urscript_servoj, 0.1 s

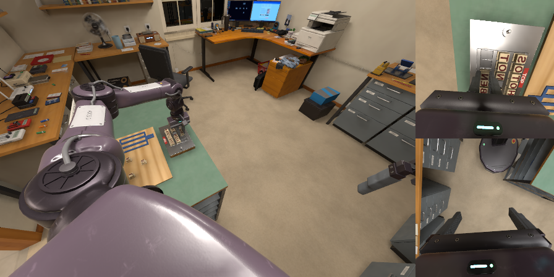R joints -17 139 44 121 -75 47 154, 386 -217 380, 0 0 -100, 0 100 0, 110. L joints 77 67 -95 71 -72 0 157, 481 493 53, 0 0 -100, -89 46 0, 18. Torso joints 835. Base. Head 35 50. Camera 118 46 661, 52 37 -77, 57 -82 0
servoj([-0.2914, 2.4203, 0.7656, 2.1136, -1.3102, 0.8247, 2.6905]) # right
rq_move(0) # right
servoj([1.3507, 1.1639, -1.6588, 1.2418, -1.2630, 0.0081, 2.7458]) # left
rq_move(213) # left
set_torso([0.835])
set_base([0.000, 0.000, 0.0000])
set_head([0.6120, 0.8727])

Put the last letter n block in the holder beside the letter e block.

servoj([1.3462, 1.1581, -1.6593, 1.2346, -1.2582, 0.0087, 2.7446]) # left
rq_move(231) # left
set_base([0.000, 0.000, 0.0001])
set_head([0.6105, 0.8727])
